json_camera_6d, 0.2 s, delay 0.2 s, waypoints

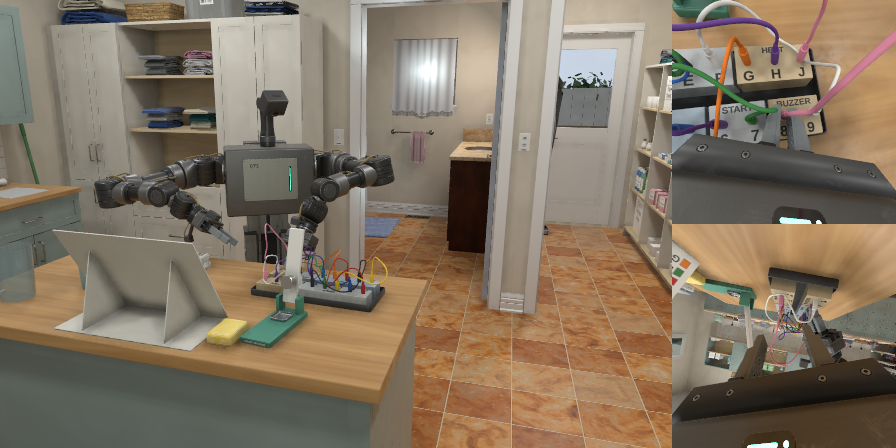R -341 53 1721, 79 55 -27, 23 14 96, 50. L -152 139 1738, -37 89 -26, -77 -14 62, 10. Base. Camera 631, 0 -97 -25
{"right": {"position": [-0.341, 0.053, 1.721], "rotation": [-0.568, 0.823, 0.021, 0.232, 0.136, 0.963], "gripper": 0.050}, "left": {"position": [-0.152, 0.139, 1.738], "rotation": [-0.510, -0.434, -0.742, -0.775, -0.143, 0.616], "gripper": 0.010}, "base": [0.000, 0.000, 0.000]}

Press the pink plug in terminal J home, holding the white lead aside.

{"right": {"position": [-0.303, 0.083, 1.713], "rotation": [-0.596, 0.796, -0.103, 0.152, 0.238, 0.959], "gripper": 0.042}, "left": {"position": [-0.151, 0.141, 1.738], "rotation": [-0.511, -0.431, -0.744, -0.775, -0.142, 0.615], "gripper": 0.000}, "base": [0.000, 0.000, 0.000]}
